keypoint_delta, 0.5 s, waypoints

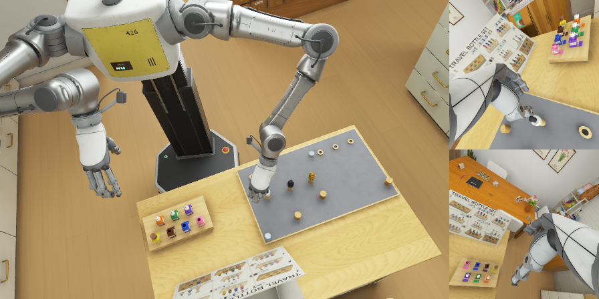R -374 706 370, 0 100 0, 5 0 -100, 104, tips 9 -10 133, 25 112 135, 7 113 135, -11 113 131. L -21 1121 469, 0 100 0, 42 0 91, 34, tips 14 -26 134, 26 -76 136, 7 -76 135, -11 -43 71. Base. Camera 1253, -11 86 50, 99 13 0

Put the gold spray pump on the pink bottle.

R499500500 L623505545494499503508499497t500500500r500500500 B500500500
